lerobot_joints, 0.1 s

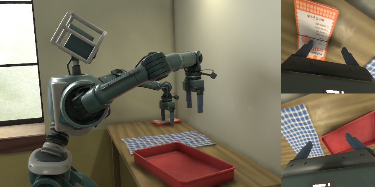R joints 120 31 -109 82 -64 91 -133, 508 -166 214, 0 0 -100, 0 -100 0, 110. L joints 102 47 -120 66 -74 75 -152, 557 396 34, 0 2 -100, 23 -97 -2, 94. Torso joints 260. Base. Camera 18 -1373 460, 21 97 -13, 98 -22 -5
{"right_j1.pos": 120.2, "right_j2.pos": 30.9, "right_j3.pos": -109.2, "right_j4.pos": 82.3, "right_j5.pos": -64.4, "right_j6.pos": 91.1, "right_j7.pos": -132.8, "right_grip.pos": 100, "left_j1.pos": 102.4, "left_j2.pos": 47.1, "left_j3.pos": -119.9, "left_j4.pos": 65.6, "left_j5.pos": -74.5, "left_j6.pos": 75.1, "left_j7.pos": -152.5, "left_grip.pos": 86, "t1.pos": 259.5, "forward.pos": 0.0, "left.pos": 0.0, "turn_left.pos": 0.0}

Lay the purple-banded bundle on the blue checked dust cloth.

{"right_j1.pos": 120.1, "right_j2.pos": 30.7, "right_j3.pos": -109.2, "right_j4.pos": 81.9, "right_j5.pos": -64.3, "right_j6.pos": 91.2, "right_j7.pos": -132.9, "right_grip.pos": 100, "left_j1.pos": 102.0, "left_j2.pos": 48.3, "left_j3.pos": -119.4, "left_j4.pos": 65.8, "left_j5.pos": -73.7, "left_j6.pos": 74.5, "left_j7.pos": -153.5, "left_grip.pos": 99, "t1.pos": 259.1, "forward.pos": -0.1, "left.pos": 0.1, "turn_left.pos": 0.0}
